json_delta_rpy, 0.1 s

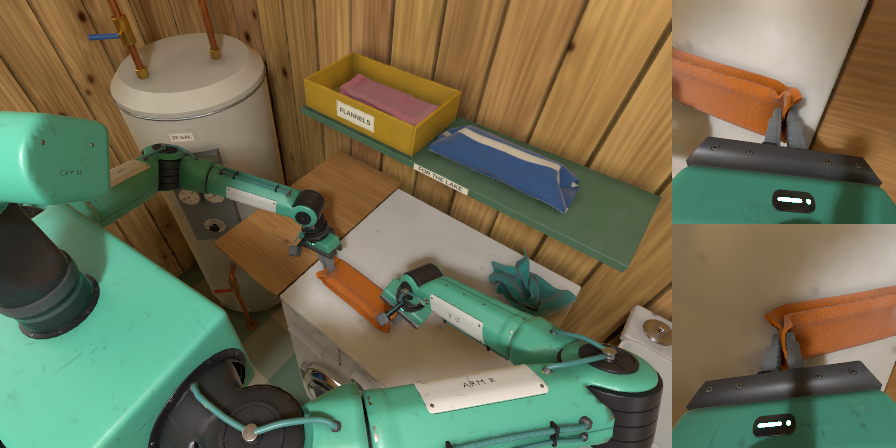R 504 -217 19, 3 25 -97, 11 96 25, 9. L 541 6 19, -3 -27 -96, 12 96 -27, 9. Base. Camera 52 -377 899, 54 39 -75, 56 -83 -3

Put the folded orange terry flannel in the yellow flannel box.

{"right": {"grip": 0.07}, "left": {"grip": 0.05}}
